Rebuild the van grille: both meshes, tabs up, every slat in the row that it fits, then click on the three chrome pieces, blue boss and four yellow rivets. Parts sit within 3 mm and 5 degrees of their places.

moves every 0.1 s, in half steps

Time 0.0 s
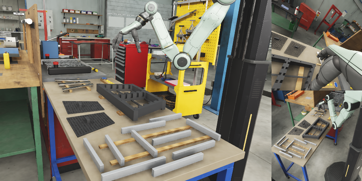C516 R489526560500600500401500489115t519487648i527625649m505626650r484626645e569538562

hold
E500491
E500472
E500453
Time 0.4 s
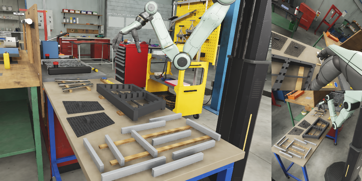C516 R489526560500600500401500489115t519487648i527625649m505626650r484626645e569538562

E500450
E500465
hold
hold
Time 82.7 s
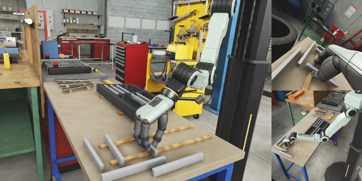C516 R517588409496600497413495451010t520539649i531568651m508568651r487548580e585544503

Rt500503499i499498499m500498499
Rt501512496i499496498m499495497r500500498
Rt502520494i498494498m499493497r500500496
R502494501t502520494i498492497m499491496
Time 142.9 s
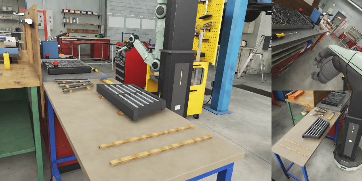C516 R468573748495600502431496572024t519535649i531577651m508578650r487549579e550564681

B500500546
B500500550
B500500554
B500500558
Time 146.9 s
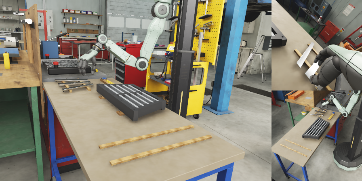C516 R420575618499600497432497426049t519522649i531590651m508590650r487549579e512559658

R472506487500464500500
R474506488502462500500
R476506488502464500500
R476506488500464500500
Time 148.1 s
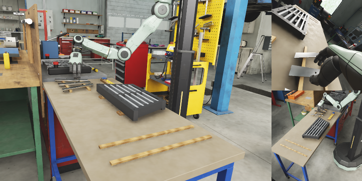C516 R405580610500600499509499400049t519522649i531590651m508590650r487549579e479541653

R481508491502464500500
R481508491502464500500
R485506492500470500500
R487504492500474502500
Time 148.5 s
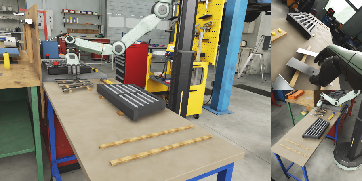C516 R401582608501600500538499408049t519522649i531590651m508590650r487549579e468531649

R491504494500480502500
R494502497500488500500
hold
hold
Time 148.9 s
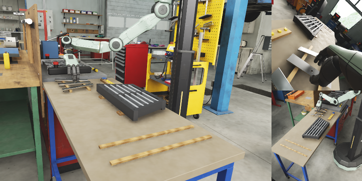C516 R399583607501600500548499412049t519522649i531590651m508590650r487549579e464526648

hold
R500522502502498502500t500506500i500494500m500496500
R499540504t500507500i500492500m500494500
R502534502t500507500i500492500
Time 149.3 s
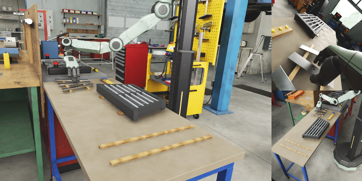C516 R399588607500600501548501413040t519527649i531585651m508587650r487549579e464526648

R500518502t500505500i500493500m500494500
R500508500t500505500i500498500m500494500
Rt500499500i500499499m500494500
Rt500504499i500494499m500498499
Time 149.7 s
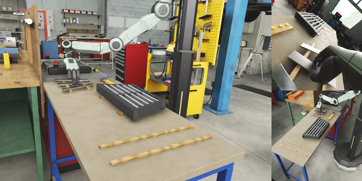C516 R399590608499600500548501412034t519529649i531581651m508581651r487549579e464526648

Rt501511497i499491498m500496498r500500498
Rt502518496i499490498m500495497r500500496
Rt502519495i498490497m500493497
Rr500500497
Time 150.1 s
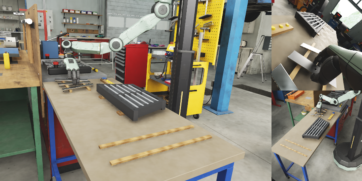C516 R399590608499600500548501412031t519530649i531579650m508581650r487549576e464526648

Rr500500497
R500494500r500500497
R500484500i499489498r500501497
R500464498r500501497
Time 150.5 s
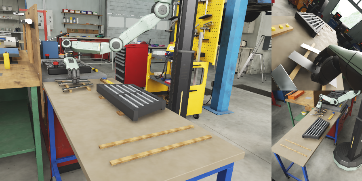C516 R399589608499600500548501413031t519530648i531580650m508581650r487549572e464526648

R504450490
R512448461497500506500i499489497r500501497
R523454431494500509500
R532462416494500509500
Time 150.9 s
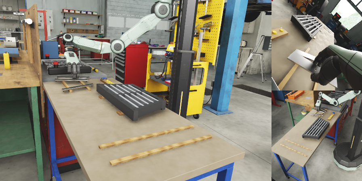C516 R401578599495600498548501412031t519530648i531579651m508581650r487550569e468529644

R537466411494498509500r500501499
R541468411492498509500
R544468412491500507500
R550468415491500507500
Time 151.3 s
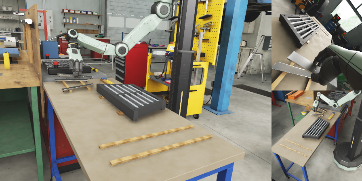C516 R410570579488599493549500413031t519530648i532579651m508581650r487551568e475534637

R556470418493500505500
R559480420493500503500
R565488421491500503500
R573494427
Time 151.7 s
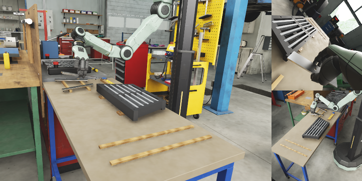C516 R421566563485598489549498413031t519530648i532579651m508581650r487551568e483539630

R576496431494498499500
R581500438494498497500
R586504445497500495500
R591506452499500494500
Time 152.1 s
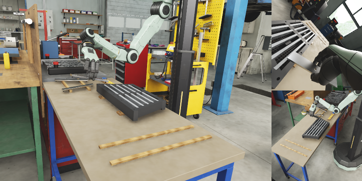C516 R441565546486598486549494413031t519530648i532579651m508581650r487551568e493544626

R594508458501500492500
R595510465503500492500
R596510469503500492500
R599512475505498493500t503518496i498489497
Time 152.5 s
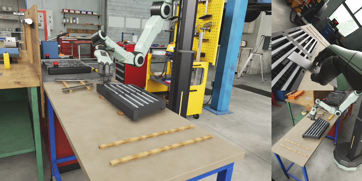C516 R463567538491599488548494413031t519530648i532579651m508581650r487551568e504548624

R598514481507498493500
R599516488509500491500
R599518491509500491500
R586518496509500493500
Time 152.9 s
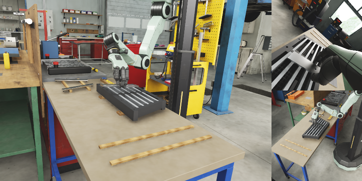C516 R485571535497600495549497413031t519530649i531579651m508581649r487551568e514552624

R571518497509500495500
R547520499507500497500
R526520500
R510512502500500498500
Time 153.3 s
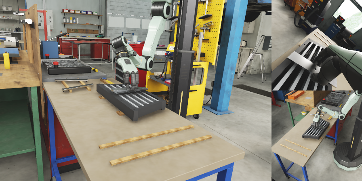C516 R497576534499600500548501413031t519530649i531579651m508581649r487551568e519554625

R502504500500500498500
hold
hold
hold
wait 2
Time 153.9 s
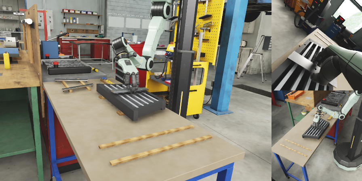C516 R497576534500600500548500413031t519530649i531579651m508581649r487551568e519554625

R500500500500502498500
R498498498503506494500
R498500498503506494500
R498506500
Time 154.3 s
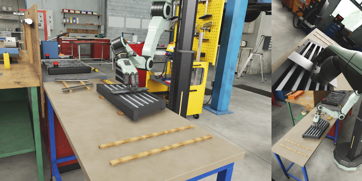C516 R497576534503600502546500411031t519530649i531579651m508581649r487551568e519554625

R500510500
R500510500
hold
R500502502
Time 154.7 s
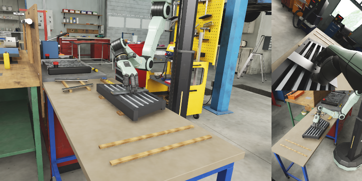C516 R497578534503600502546500411031t519530649i531579651m508581649r487551568e519554625

hold
hold
R500498500
R500492500
R500482500
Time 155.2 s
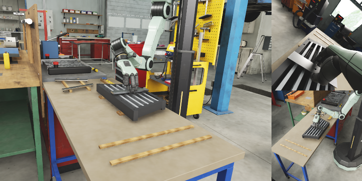C516 R497577534503600502546500411031t519530649i531579651m508581649r487551568e519554625

R500478500
R500484500
hold
R500504500
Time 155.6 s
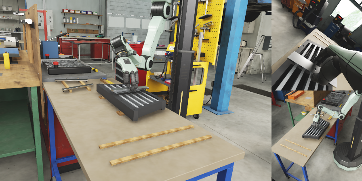C516 R497574534503600501546500411031t519530649i531579651m508581649r487551568e518554624

R500508500
hold
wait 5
R500500500
R500502500502500498500
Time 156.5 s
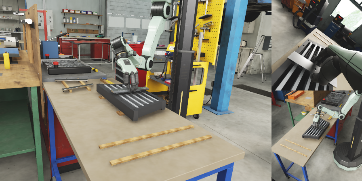C516 R497576534503600502546500411031t519530649i531579651m508581649r487551568e519554624

R500506500
R500508500502498498500
R500510500
R500510500
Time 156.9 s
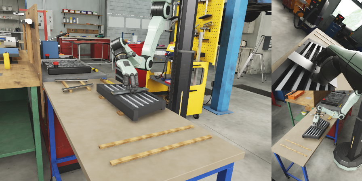C516 R497577534504600503546501411031t519530649i531579651m508581649r487551568e518553624

R500508500
Rt504518496m499494499
hold
hold
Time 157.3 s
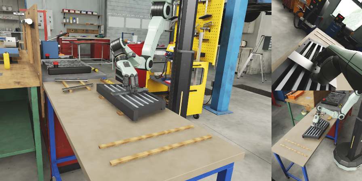C516 R497578534504600503546501411031t520530649i531579651m508581650r487551568e518554624

Rt502512498i499492498m500496499
R500498502t500503500i500498500m500499500
Rt500499500i500501500m500501500
hold
Rt500499499i500501499m500501499
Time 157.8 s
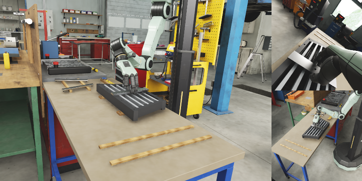C516 R497578534504600503546501411034t519528649i531581651m508582650r487551568e518554624

R500496500i500501500
R500482500t500497500i500504500m500504500
R500468500t500495500i499507500m500505500r500498504
R500476500t500497500i499505499r500499506
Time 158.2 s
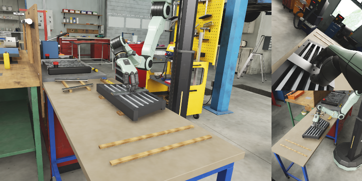C516 R497574534504600503546501411041t519526649i531585651m508586650r487551569e518553623

R499492504t501500500m500501500r500499506
R490502525497500504500t500501500i500500499r500499507
R481504542495500507500t500501500i500499500r500499506
R487506532495500505500r500499504
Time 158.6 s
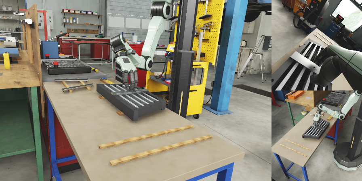C516 R495574537502600502546501411043t520525648i530587650m508587650r487549576e518555627

R496508512
R500512500r500500501
R500516498
R500518500
